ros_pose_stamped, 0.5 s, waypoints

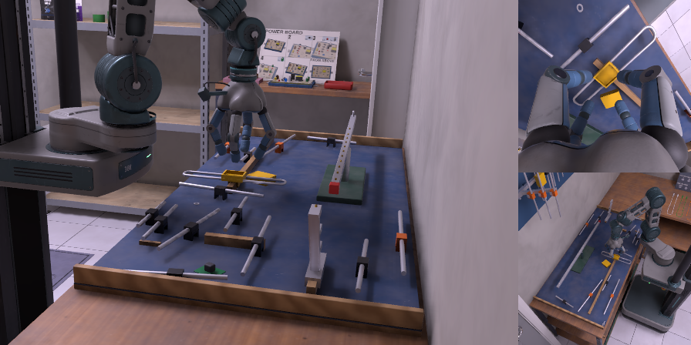R 401 93 105, -2 1 -100, -1 100 1, 63, tips 0 -41 158, 41 0 158, 0 41 158, -41 0 158. Base. Camera 714 -1145 445, -20 93 -29, 97 22 3
pose: {position: {x: 0.4005, y: 0.0933, z: 0.1045}, orientation: {x: 0.005, y: -1.000, z: -0.005, w: 0.009}}
gripper: {position: 0.0634}
thumb: {thumb_x: 0.0000, thumb_y: -0.0412, thumb_z: 0.1577}
index: {index_x: 0.0412, index_y: 0.0000, index_z: 0.1575}
middle: {middle_x: 0.0000, middle_y: 0.0411, middle_z: 0.1575}
ring: {ring_x: -0.0412, ring_y: 0.0000, ring_z: 0.1576}
base: {forward: 0.0000, left: 0.0000, turn_left: 0.000}

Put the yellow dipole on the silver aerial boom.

pose: {position: {x: 0.3873, y: 0.0909, z: 0.0743}, orientation: {x: 0.009, y: -1.000, z: -0.002, w: 0.000}}
thumb: {thumb_x: 0.0000, thumb_y: -0.0414, thumb_z: 0.1577}
index: {index_x: 0.0415, index_y: 0.0000, index_z: 0.1576}
middle: {middle_x: 0.0000, middle_y: 0.0415, middle_z: 0.1576}
ring: {ring_x: -0.0415, ring_y: 0.0000, ring_z: 0.1576}
